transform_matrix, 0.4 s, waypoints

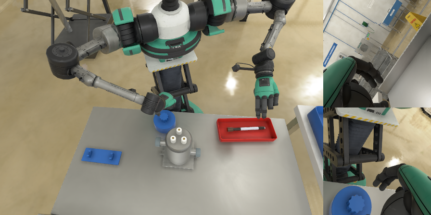R 331 -135 182, -6 -6 -100, -68 73 -1, 54, tips 15 12 124, 24 81 125, 6 82 125, -10 41 66, -21 39 60. L 516 223 251, 58 0 -82, -68 56 -48, 32, tips 15 -23 125, 24 -70 125, 6 -70 125, -10 -40 66, -22 -39 59. Base. Camera 775 -201 870, -55 8 -83, 26 96 -8
right matrix: -0.727 -0.685 -0.055 0.331 -0.682 0.729 -0.061 -0.135 0.082 -0.007 -0.997 0.182; gripper: 0.054; thumb: 0.015 0.012 0.124; index: 0.024 0.081 0.125; middle: 0.006 0.082 0.125; ring: -0.010 0.041 0.066; little: -0.021 0.039 0.060
left matrix: -0.457 -0.676 0.578 0.516 -0.828 0.561 0.002 0.223 -0.325 -0.478 -0.816 0.251; gripper: 0.032; thumb: 0.015 -0.023 0.125; index: 0.024 -0.070 0.125; middle: 0.006 -0.070 0.125; ring: -0.010 -0.040 0.066; little: -0.022 -0.039 0.059
base: 0.000 0.000 0.000

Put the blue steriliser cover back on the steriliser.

right matrix: -0.909 -0.417 -0.007 0.317 -0.417 0.909 0.002 -0.135 0.006 0.005 -1.000 0.112; thumb: 0.015 0.013 0.124; little: -0.021 0.039 0.059
left matrix: -0.457 -0.677 0.578 0.516 -0.828 0.561 0.002 0.222 -0.326 -0.477 -0.816 0.251; middle: 0.006 -0.071 0.125; ring: -0.010 -0.040 0.065; little: -0.021 -0.039 0.060
